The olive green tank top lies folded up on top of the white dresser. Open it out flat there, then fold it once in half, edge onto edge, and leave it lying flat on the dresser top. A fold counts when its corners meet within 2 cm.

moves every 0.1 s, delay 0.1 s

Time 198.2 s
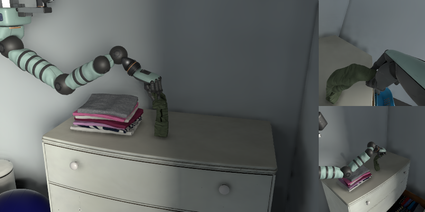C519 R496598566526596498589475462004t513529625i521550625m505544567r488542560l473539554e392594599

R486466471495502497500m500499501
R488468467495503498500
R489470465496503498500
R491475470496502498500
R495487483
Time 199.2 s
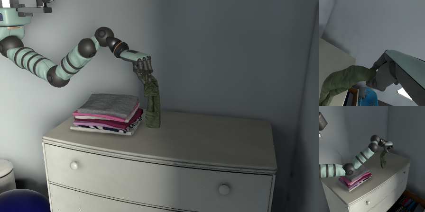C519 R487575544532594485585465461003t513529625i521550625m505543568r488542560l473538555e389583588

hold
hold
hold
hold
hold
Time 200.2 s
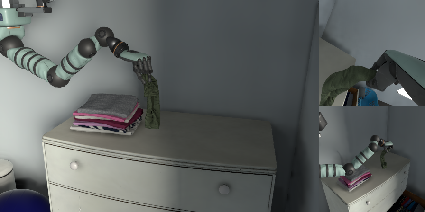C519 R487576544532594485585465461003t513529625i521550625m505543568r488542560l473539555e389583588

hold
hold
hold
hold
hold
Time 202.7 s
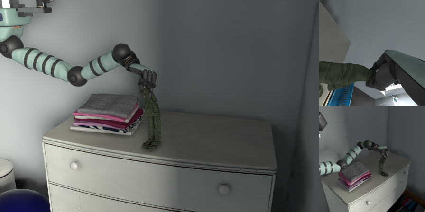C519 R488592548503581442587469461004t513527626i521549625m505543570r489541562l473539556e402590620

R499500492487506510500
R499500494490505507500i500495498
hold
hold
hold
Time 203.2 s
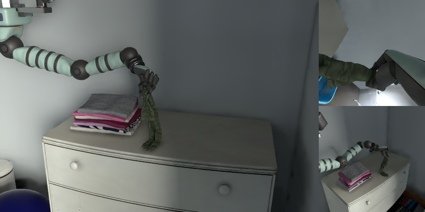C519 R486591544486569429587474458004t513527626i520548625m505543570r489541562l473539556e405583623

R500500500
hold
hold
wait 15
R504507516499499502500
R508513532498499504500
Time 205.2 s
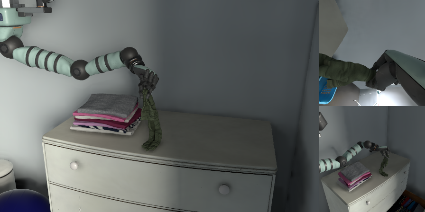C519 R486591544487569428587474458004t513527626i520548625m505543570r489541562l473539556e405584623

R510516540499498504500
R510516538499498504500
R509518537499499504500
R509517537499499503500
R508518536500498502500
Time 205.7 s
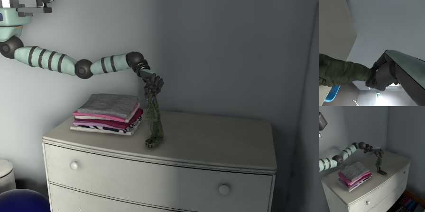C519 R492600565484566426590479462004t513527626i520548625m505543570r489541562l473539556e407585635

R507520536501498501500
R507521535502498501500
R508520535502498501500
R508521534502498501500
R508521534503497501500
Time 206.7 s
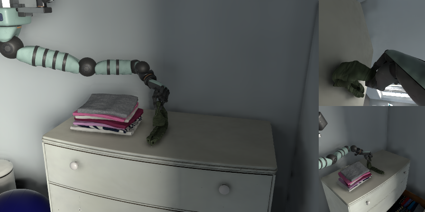C519 R500624603489576436594487469004t514527626i520548625m505543570r489541562l473539556e406586653

R508523524515496500500
R507525520515496500500
R506524516515497500500
R506523512514498500500
R504522509512498500500t501511498i500496499
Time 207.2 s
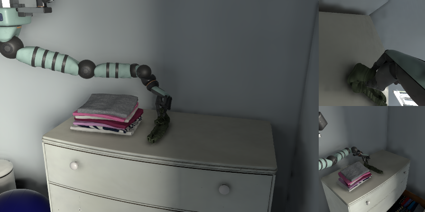C519 R505638616492591458596496473004t514527626i520548625m505543570r489541562l473539556e406589652

R502514505507499500500t501505499i500504501m500500501r500500501l500499501
Rt502494499i502520502m500500503r500500503l500499502
R501501501t502486499i503527501m500500504r500500504l500499503
R500501500t501484499i502527499
Rt500487499i501516498m500500503
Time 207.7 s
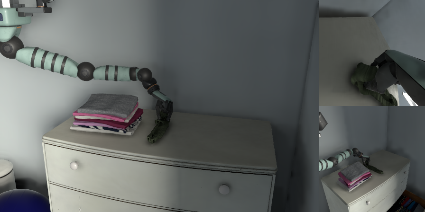C519 R505643618493594466596498474022t515520625i522570627m505543573r489540565l473537558e405591649

Rt500495500i501506499l500500501
R500500500t500499500m500500501
Rt500502500i500499500
Rt500498500i500503500m500500499
Rt500494500i501506500
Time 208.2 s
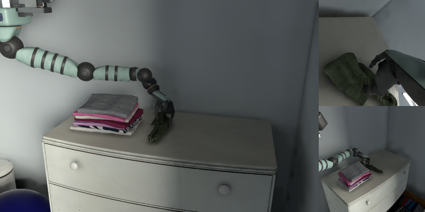C519 R505643618493594466596498474034t515513624i523580625m505543575r489541566l473537560e405591649

Rt500490500i501509500
hold
Rt500496500
hold
Ri500501500
R500497500501500499500
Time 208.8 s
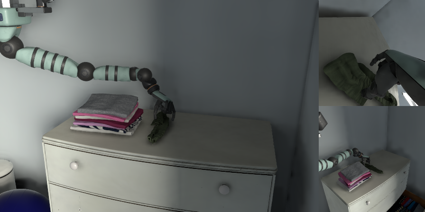C519 R505643618493594466596498474048t515503624i524589625m505543574r489541566l473537560e405591649

R500484501503500497500
R499471500505499495500
R499465498506499494500
R497468493506500494500
R494473482508501494500
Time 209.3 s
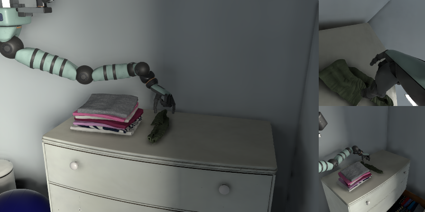C519 R505632618500596472596493474049t515503624i524590625m505543574r489541566l473537560e403596648

R490481469510502495500
R488486458512502495500
R487490455512502495500
R485495454509503497500
R485499457506503498500
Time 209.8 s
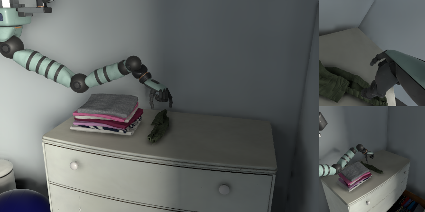C519 R501622601510599490594488469049t515503624i524590625m505543574r489541566l473537560e399604633

R485502457503503499500
R484506456501503500500
R490504471501502500500
R496502489
hold
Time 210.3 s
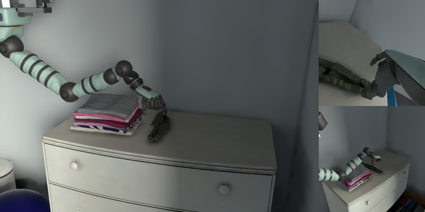C519 R493623579510599495592489464049t515503624i524590625m505543574r489541566l473537560e391610616

hold
R501503509502500501500t500501500i500498500
R502506518504499502500t500505500i499495500
R503508522505499502500t500508500i499491500
R502507520506500501500t500510500i499490500
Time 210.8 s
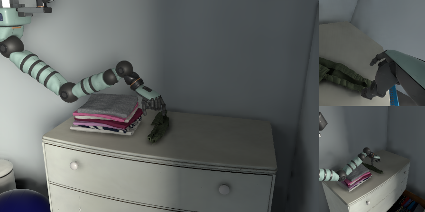C519 R493624584509600499593491464046t515504624i524588625m505543574r489541566l473537560e391610616

R503507521506499501500t500511500i499489500
R502508520506499502500t500510500i499489500
R503507521506500502500t500508500i499489500
R503507521505500502500t500507500i499489500
R503507521505499501500t500508500i500495500
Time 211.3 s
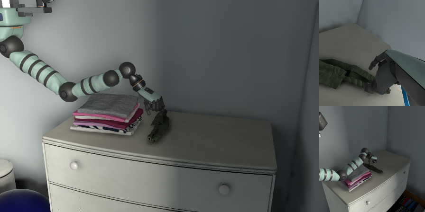C519 R494629595506599509593498464023t515519624i523571626m505543574r489541566l473537560e391609615

R502507520506499501500t500510500i500495500
R502508519506499502500t500501500
R501510518506500502500t500504499i499491498m500500498r500500499l500500499
R499512517505501502500t500501500i500498500m500501500r500499501l500501500
R497514515505501502500t500501500m500500501l500501500
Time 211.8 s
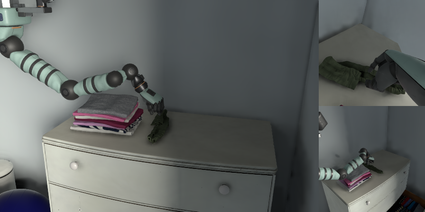C519 R495633607503598519593504465011t515527624i522562625m505543574r489541565l473537560e393607616

R496516513505501502500t501505499i500497499m500500499r500500499l500500499
R495517509504502501500t500501500i500501500m500500501r500501500l500499500
R496517507503502501500t500501500i500499500
R497516505t500505499i500496499m500500499r500500499l500500499
R499515503t501511497i499490496m500500497r500500497l500500497
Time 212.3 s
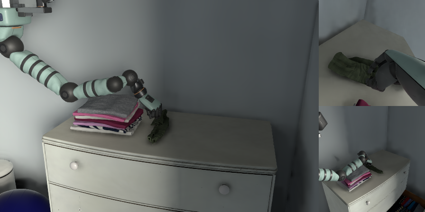C519 R493642613501596527592510463007t515530624i522560625m505544574r489541566l473537559e391610618

R499514502t499500501i500503501m500499500r500499500l500500501
R499508501t500496501m500500502l500500502
R500502500m500500502r500500502
Ri501506501
hold
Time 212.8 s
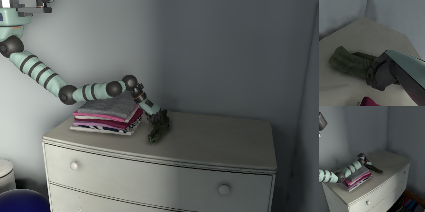C519 R492647614501596527592510463004t515532624i521559625m505543574r489540566l473537560e389614619

Ri501505501
Ri500505501
hold
R500502500i500504501
hold
Ri500502501
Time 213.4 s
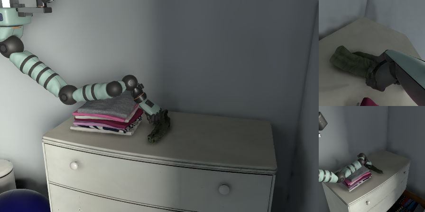C519 R492647614501596527592510463006t515531624i522562625m505543574r489540566l473537560e389614619

Rt499499500i500501500
Rt500504499i500497499m500500499r500500499l500500499
Rt500499501i500501501m500501500r500500501l500500499
Rt500500501i500501501m500500501r500500501
R499501501t501504499i500496499m500500499r500500499
Rt500501500i500501500m500499500r500500499l500500501
Rt500503499i500498499
Rt500508498i499493498m500500498r500500499l500500499
R500502500t501514495i499487495m500500497r500500497l500500497
Rt501513495i499488495m500500497
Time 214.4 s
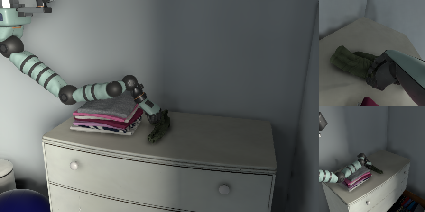C519 R492647614501596527592510462000t515536623i521557624m505543574r489540565l473537559e389614620

Rt500493502i501508503m500500502r500500502l500500501
Rt500497502i500504502m500500502r500500502
Rt501502500i500499500m500500498r500501499l500501499
R500501501t501506498i500496498r500500497l500500497
Rt500503499i500498500r500500497
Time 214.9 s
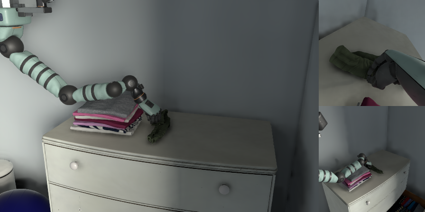C519 R492647614501596527592510463000t515539623i521553623m505543572r489540564l473538558e389614620

R499501500t500499501i500502501m500500497r500500497l500500498
R499501500t499497502i500503502m500500497l500501498
Rt500497501i500504501m500501498r500501498
R500502500i500504502m500501500r500501500l500501500
R500502500m500500502r500500501l500500501
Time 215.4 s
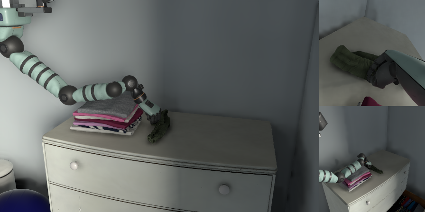C519 R492648614501596527592510463000t515539623i521553623m505544567r488541560l473539554e389614620

Rm500500503r500499502l500500502
Ri500503501r500499503l500499502
Rt500503500i500501501r500500501l500500501
Rt500504499i500499500m500500499r500500499l500500499
Rt501509497i500495498m500500497r500501498
Rt501514495i499490495r500500497l500500498
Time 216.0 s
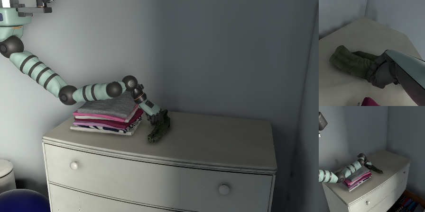C519 R492648614501596527592510462000t515540623i521552624m505544570r489541561l473538556e389614620

R499503501m500500497l500501498
Rm500500497r500501497l500501498
Ri499490496m500500497l500501498
R499502500m500500497r500501498l500501498
Rm500501498r500501498l500501498
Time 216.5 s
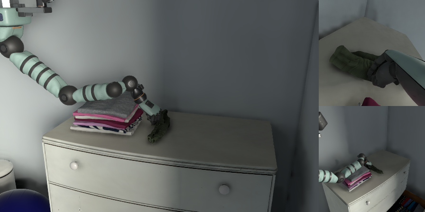C519 R492648615501596527592510462000t514543622i521551623m505544565r488542557l472539553e389615620

hold
Rt503511496i499490495
hold
R499501500t503509497i499491496
R500494500501501501500t503507498i500494498
R500486500t503505498i500496498
R503480500499499498500t502504499i500496499
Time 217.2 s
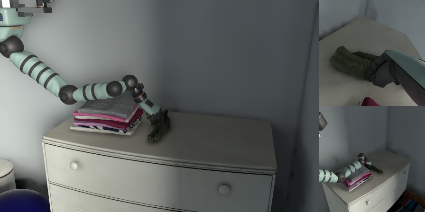C519 R492646615500596528592511462000t514543622i521551624m505545563r488543556l472540551e390614619

R505477500498498496500t502503499i500497499
R507477500497498495500t501496502i500504502m500499508r500498508l501498506
R506484499498499496500t501499502i500501502m500499511r500497510l501497509
R502494500t501501501i500498501
Rt501501500i500497499
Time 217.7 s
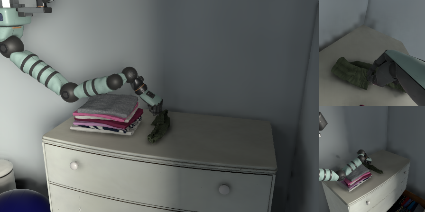C519 R495636614506597524593504464000t515540624i521554626m505544570r489541562l473538556e392611619

Rt501507498i499492497m500500499r500500499l500500499
Rt501508498i499492497m500500497r500500497l500500497
Rt501503499i500498499l500500498
R501501501501500499500t500486502i501514502m500499500r500500501l500501500
R501502501t501474501i502527501m500500503r500500503l500500502
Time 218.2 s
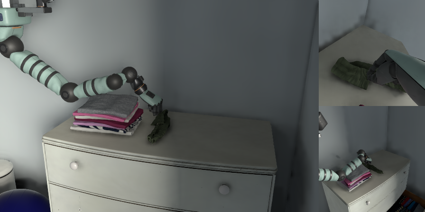C519 R495636614506597525593503464000t515542624i521552626m505544571r489540563l473537557e392610618

R501503500502500499500t500466500i503532500
R501502501502500498500
R501501501i501511499m500500501
R501502501501500499500
R502502501502500499500
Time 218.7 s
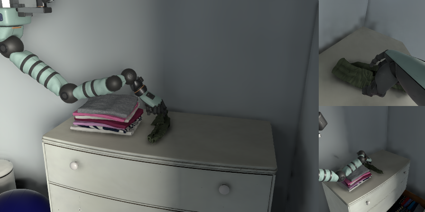C519 R496637615509596527593502464043t515507625i524585626m505544574r489540566l473537559e391612618

R501503500502500498500
R501502500
R501502501501501499500
R502502501502500499500
R501503501502500498500
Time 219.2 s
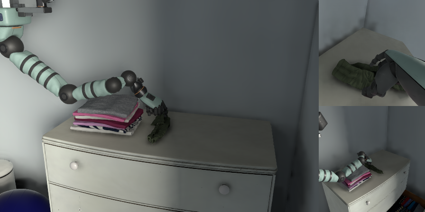C519 R497638616511595530593501464044t515506625i524586626m505544574r489540566l473537559e390613618

R501502500
R501502501502500499500
R502501501502500499500
R501502500501500498500
R501502502501500498500
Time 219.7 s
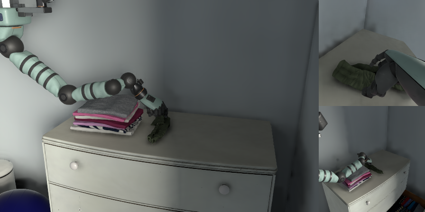C519 R498639616514593533593499463044t515506625i524586626m505544574r489540566l473537559e389613618

R501505501
R501509500501500500500
R499512500
R499512499
R500513500
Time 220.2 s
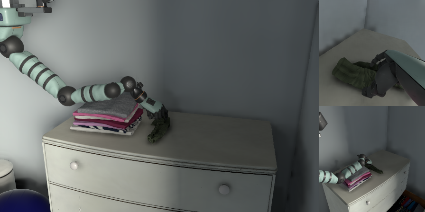C519 R498643616515593534593499464044t515506625i524586626m505544574r489540566l473537559e388615618

R500513501
R501509500t501503500i500498500
Rt501504500i500497500m500500499
R502500499t500508500i499492500m500500497r500500497l500501498
Rt500501500i500498500m500500501r500500501l500501500
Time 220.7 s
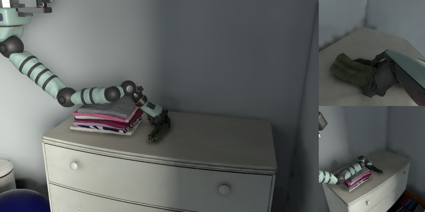C519 R498648616515593534593499464040t515509625i524584626m505544574r489540566l473537559e387617619

R501500500t500502500i500496500m500500501r500500501l500500501
R501500500t500502500i500496500
R502500500
R502500500t500503500i500495500
R502500500t500503500i500495500
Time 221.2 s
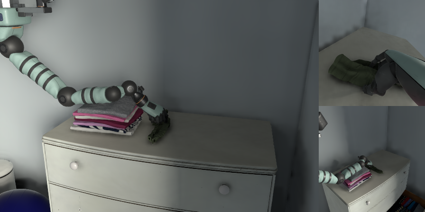C519 R499648616515593534593499464033t515513625i523579626m505544574r489540566l473537560e388616619

R502499499t500504500i500495500
R502499499t500507500i500494500
R501498499t500504500i500494500
R501497500t500506500i500494500
R501496500t500505500i500494500
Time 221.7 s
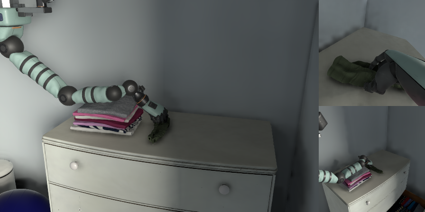C519 R500647616515593534593499464024t515519625i523571626m505544574r489540566l473537560e389615619

R501496500i500494500
R501497500t500505500i500495500
R500497500t500505500i500495500
R500497500t500505500
R501497499t500506500
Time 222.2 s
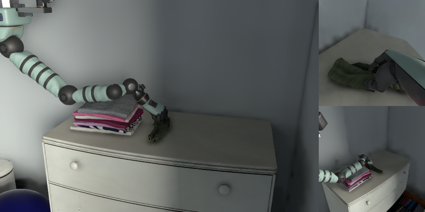C519 R500645616515593534593499463012t515526625i522563626m505544574r489540566l473537560e389614619

Rt500503499i500496499
R500500500t500506498i499491497m500500499r500500499l500500499
Rt501510497i499487496m500500497r500500497l500500497
R500500500t500510497i499489496
R501499500m500500497r500500497
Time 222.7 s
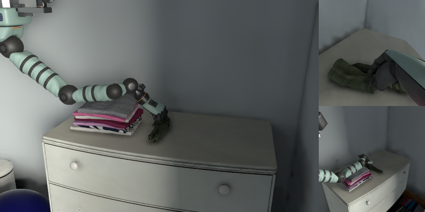C519 R501645615515593534593499464000t516534623i521554624m505544572r489540564l473538558e389613618

Rt500507498m500500497r500500497l500500498
R500499500m500500497l500500498
R501499500m500500497r500500497l500500498
Rm500500497r500500497l500500498
Rt501507498m500500497l500501498
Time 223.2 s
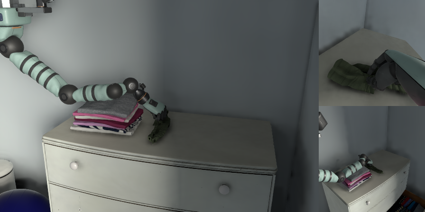C519 R501644615515593534593499463000t515535623i521553624m505544568r489540560l473538555e390613618

Rm500500497r500501497l500501498
Rm500500497l500501498
Rm500501498l500501498
Rm500501498r500502499
Rl500501499
Rl500501499
hold
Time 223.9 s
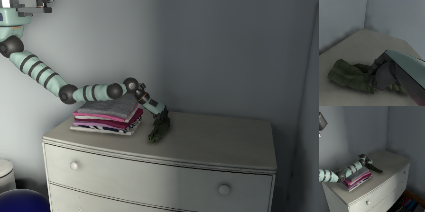C519 R501644615515593534593499464000t515535623i521553624m505545563r488543556l472540551e390613618

R501497500
R502487501497500500500t501505499i500495499
R503477502495499501500t500505499
R504473504495499502500t500504499
R504475503495499502500t500505499
R502486502
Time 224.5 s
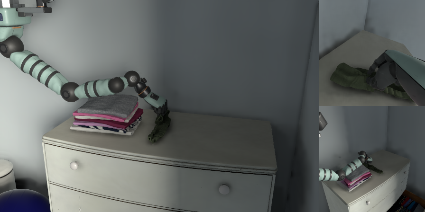C519 R502636616513595529593498464000t515534623i521553624m505545562r488543556l472540551e393609619

Rm500500501l500500501
R500500499
Rr500500501
hold
hold
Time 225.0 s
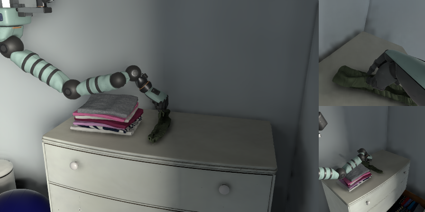C519 R503632616512596527594498465000t515534624i521553624m505545563r488543556l472540551e394607620

Rm500500501
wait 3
R500480498496499497500i500496499
R500461496492497493500t501504499i500497499r500499501l500499501
R500453495491497492500m500500501
R499455494491497493500r500499501l500499501
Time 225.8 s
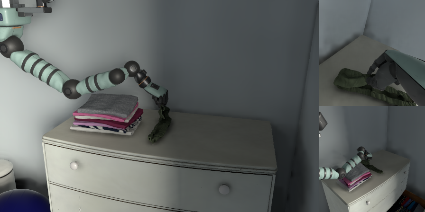C519 R503623615517596521594491467000t515534624i521553625m505545564r488543557l472540552e394607620

R499456491491498494500t500503499i500497499m500499502r500500501l500500501
R498458486492500494500r500500502l500500501
R496460481494501495500l500500501
R494461477495503496500m500500501
R495461475495504496500i500497499l500500501
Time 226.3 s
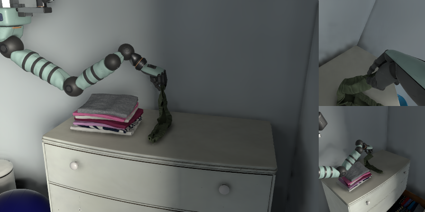C519 R502600608528596507593475472000t515534623i521554625m505544566r488542559l473539553e396602617

R494463477495503497500m500500501
R494462475494503497500
R494462474494504496500r500499501
R493465475495503496500
R491465473495503495500t501502500
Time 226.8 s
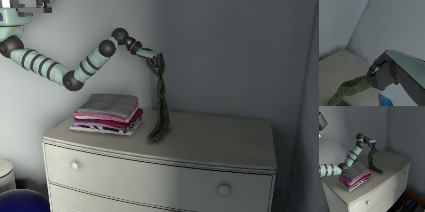C519 R499578594535594495589466469000t515535623i521554625m505544567r488542560l473539554e398594612

R491465471496503495500
R491466472496503495500
R491465471496503494500
R490467471496502494500
R490466470496502494500
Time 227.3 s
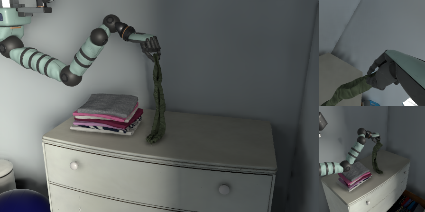C519 R495559578543589485583455467000t515534624i521554625m505544567r489541561l473539554e398586604

R490467470496502494500
R490468471497502494500
R489468469498502495500
R489468469498502495500m500500501
R490471471498502495500
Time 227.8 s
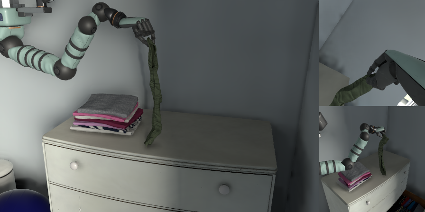C519 R489540561551583478576444467000t515534624i521554625m505544567r489541561l473539554e394575592

R494483482499501497500
R498494494
hold
hold
hold
